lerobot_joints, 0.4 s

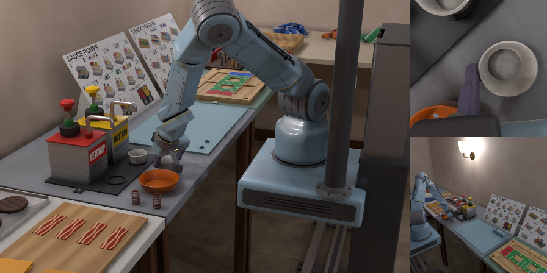R joints -64 48 -42 135 -31 -9 102, 443 137 22, 41 -23 -88, -50 -87 0, 70. Torso joints 514. Base. Camera -178 1432 688, 32 -87 -38, -94 -34 -1
{"j1.pos": -64.5, "j2.pos": 47.9, "j3.pos": -42.1, "j4.pos": 135.3, "j5.pos": -30.6, "j6.pos": -9.4, "j7.pos": 101.8, "grip.pos": 97, "t1.pos": 513.5, "forward.pos": 0.0, "left.pos": 0.0, "turn_left.pos": 0.0}

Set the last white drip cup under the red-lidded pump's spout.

{"j1.pos": -64.5, "j2.pos": 47.9, "j3.pos": -42.1, "j4.pos": 135.3, "j5.pos": -30.5, "j6.pos": -9.4, "j7.pos": 101.8, "grip.pos": 72, "t1.pos": 513.5, "forward.pos": 0.0, "left.pos": -0.1, "turn_left.pos": 0.0}
